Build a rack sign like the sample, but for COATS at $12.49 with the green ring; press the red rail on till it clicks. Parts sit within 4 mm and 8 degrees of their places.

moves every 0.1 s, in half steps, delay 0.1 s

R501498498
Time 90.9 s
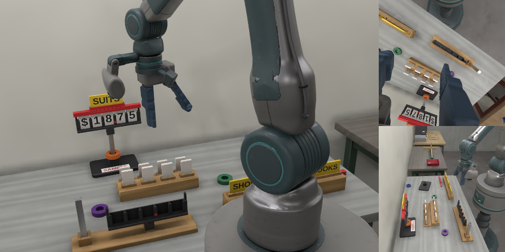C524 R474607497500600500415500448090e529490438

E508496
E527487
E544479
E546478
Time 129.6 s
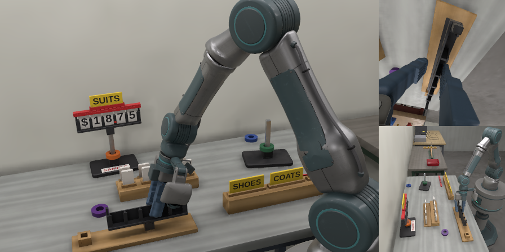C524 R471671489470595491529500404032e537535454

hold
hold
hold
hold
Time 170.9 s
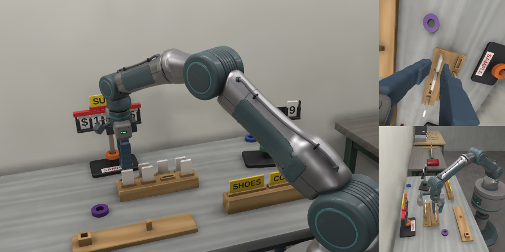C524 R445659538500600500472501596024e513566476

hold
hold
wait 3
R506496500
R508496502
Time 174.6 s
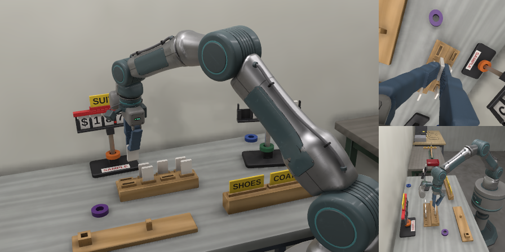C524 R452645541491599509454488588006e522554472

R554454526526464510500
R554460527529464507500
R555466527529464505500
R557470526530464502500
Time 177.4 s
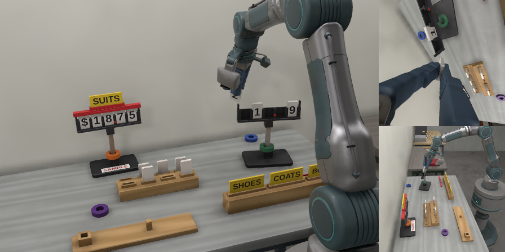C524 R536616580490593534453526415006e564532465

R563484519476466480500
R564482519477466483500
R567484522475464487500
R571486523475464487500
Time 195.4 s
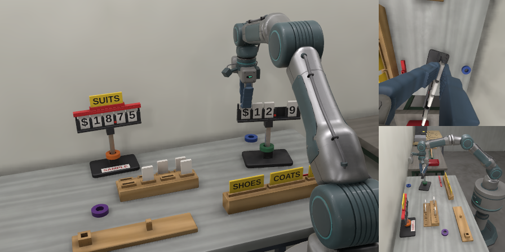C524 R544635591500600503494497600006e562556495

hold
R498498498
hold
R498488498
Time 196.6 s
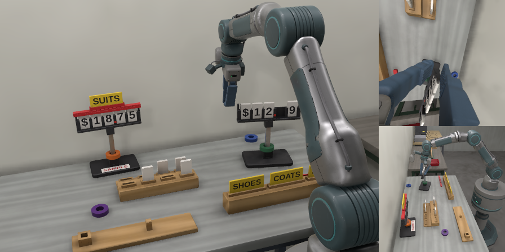C524 R526629586494597522489478597019e557546484

R403540466521488511500
R402542463503488505500
R405546463485488495500
R413550465472488488500
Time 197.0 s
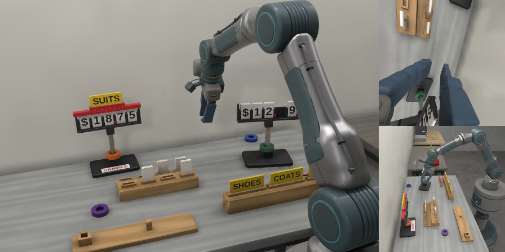C524 R506638580487594530483468593024e552542477

R422554463468490487500
R434556464468492486500
R446562468472492487500
R462562478480494489500
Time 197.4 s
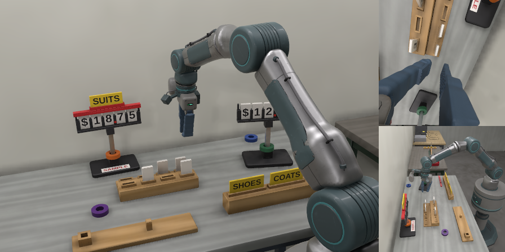C524 R490650573496600508474492596024e539555486

R481552486489496495500
R494534492
R499518496
R501510498500500500500
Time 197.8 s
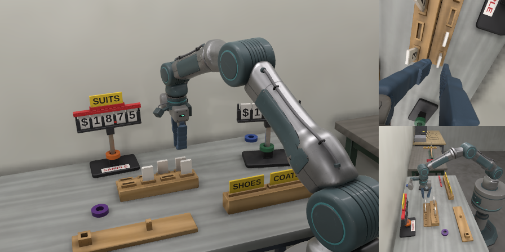C524 R486660570500600500471500596024e533565491

hold
hold
hold
R501496496
hold
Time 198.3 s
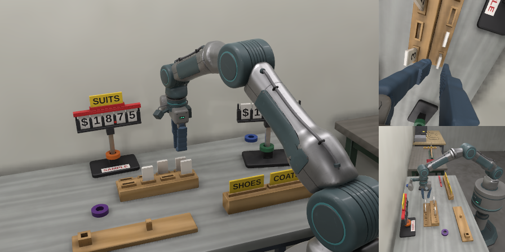C524 R486661570500600500471500596024e533565492

R501508498
R502526499
R503542497498500499500
R503546497
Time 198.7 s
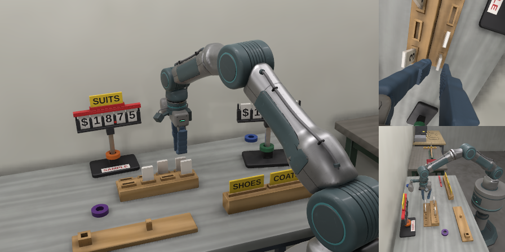C524 R486665570500600500471500596024e532566492

R501542496
R501530496
R502518494
R504510495
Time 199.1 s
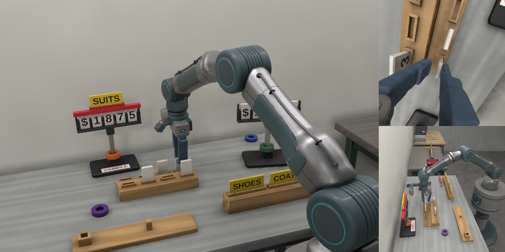C524 R486674570500600499471501596024e531570494

R503504497
hold
R501498498
R501498498500500500475
hold
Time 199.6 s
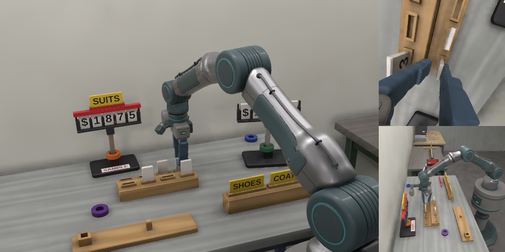C524 R487675569500600499471501596024e531570494

hold
R501496498
hold
hold
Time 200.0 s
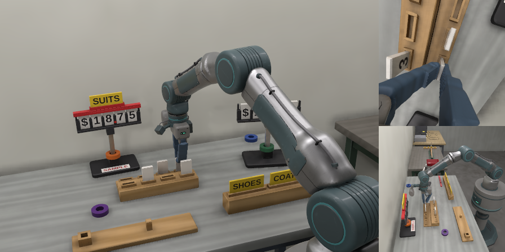C524 R487675569500600499471501596007e531570494

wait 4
R502498499
hold
hold
hold
R502478499
R502456499
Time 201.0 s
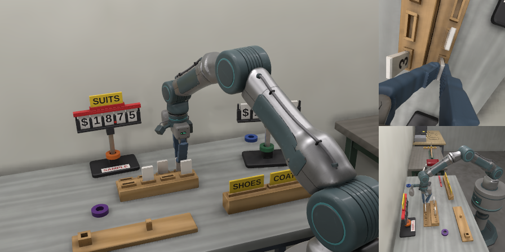C524 R487675569500600499471501596006e531570494

R505426497
R509408498502498501500
R514402502507484504500
R518410503515470507500
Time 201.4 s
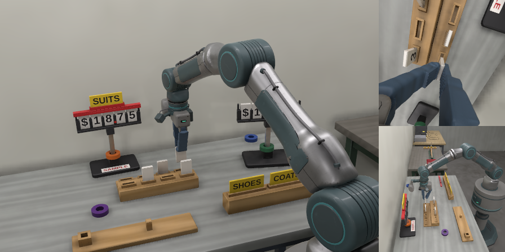C524 R488662570500600500471500596006e533564491

R520420505518462508500
R521428507521460507500
R525438508522460505500
R527444509524460503500
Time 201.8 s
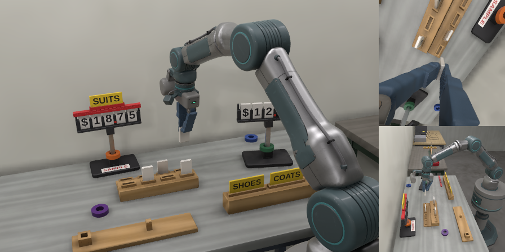C524 R491645571493599511448487585006e540552483

R530448509526460501500
R532452508526462500500
R533456509525462497500
R534458510524462494500
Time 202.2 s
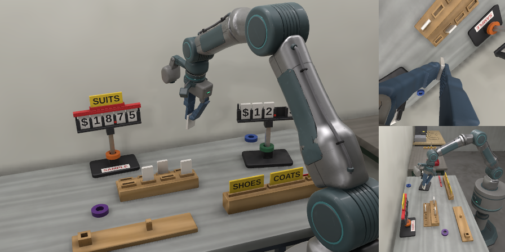C524 R497634573486595526427472562006e548542475

R539462510524462491500
R540466509524462488500
R541468510524462486500
R541470511524464486500
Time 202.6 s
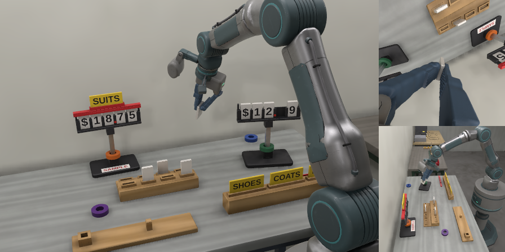C524 R505627576482591538411468534006e554536468

R543474510521464483500
R546476510519464481500
R546478511515462478500
R548482510512462476500
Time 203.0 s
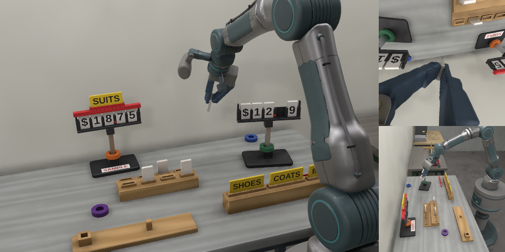C524 R514621579481586547403477504006e559532464

R549482508510464473500
R548482507509464472500
R547484507507462473500
R549486509506462473500
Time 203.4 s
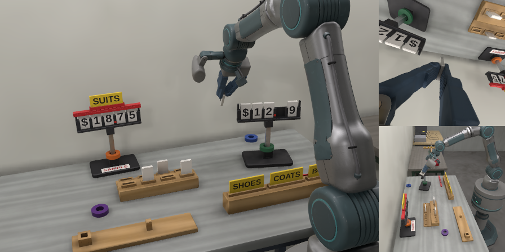C524 R524618581484585549403496475006e562531462

R547484509502464473500
R547482508497464472500
R547484506493464471500
R549486507492464473500
